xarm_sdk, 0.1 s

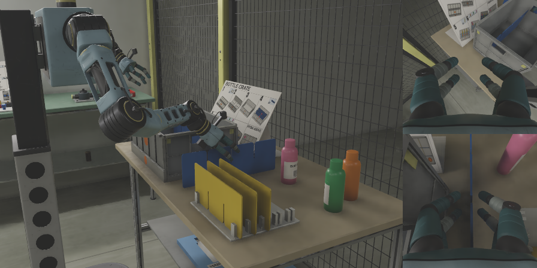R 510 -243 92, 71 0 -71, 0 -100 0, 30, tips 19 -23 131, 19 23 131, -19 22 131, -19 -23 131. L 422 420 274, 54 -54 -64, -70 -71 0, 40, tips 19 28 131, 19 -28 131, -19 -28 131, -19 28 131. Base. Camera -138 -1371 525, 42 87 -27, 90 -44 -2
right.set_servo_cartesian([509.7, -242.9, 92.0, 180.0, -45.0, -0.1])
right.set_gripper_position(225)
right.move_thumb(18.6, -23.2, 131.1)
right.move_index(18.6, 22.6, 131.2)
right.move_middle(-18.6, 22.5, 131.1)
right.move_ring(-18.6, -23.2, 131.0)
left.set_servo_cartesian([422.1, 420.3, 274.0, -179.9, -50.0, -44.9])
left.set_gripper_position(302)
left.move_thumb(18.6, 28.0, 130.5)
left.move_index(18.6, -27.9, 131.1)
left.move_middle(-18.6, -28.0, 130.7)
left.move_ring(-18.6, 27.8, 131.0)
base.move(0.0, 0.0, 0.0)

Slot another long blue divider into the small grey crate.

right.set_servo_cartesian([509.7, -242.9, 91.9, 180.0, -45.0, -0.1])
right.set_gripper_position(172)
right.move_thumb(18.6, -18.2, 131.1)
right.move_index(18.6, 17.6, 131.2)
right.move_middle(-18.6, 17.5, 131.1)
right.move_ring(-18.6, -18.2, 131.0)
left.set_servo_cartesian([422.1, 420.3, 274.0, -179.9, -50.1, -44.8])
left.set_gripper_position(305)
left.move_thumb(18.7, 28.7, 130.4)
left.move_index(18.6, -27.9, 130.9)
left.move_middle(-18.6, -28.3, 130.5)
left.move_ring(-18.6, 28.3, 130.6)
